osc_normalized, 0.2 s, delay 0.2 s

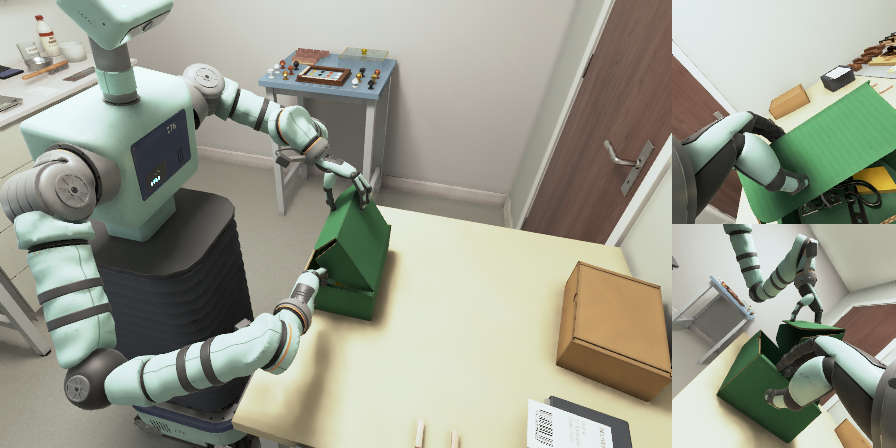R 478 -141 79, 8 59 -80, 11 80 59, 29, tips 12 19 105, 18 60 105, 3 61 105. L 502 23 180, 24 -25 -94, -97 -6 -24, 51, tips 13 -7 104, 18 -70 105, 4 -71 105. Base. Camera 643 -631 677, -19 75 -63, 97 25 1

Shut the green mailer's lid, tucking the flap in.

[0.000, 0.000, 0.000, 0.000, 0.000, 0.000, 0.33, 0.000, 0.000, 0.000, 0.000, 0.000, 0.000, 0.000, 0.000, 0.000, -0.047, 0.004, -0.113, 0.003, -0.136, 0.034, -0.23, 0.000, 0.000, 0.000, 0.000, 0.000, 0.000, 0.000, 0.000, 0.000, 0.000, 0.000, 0.000]
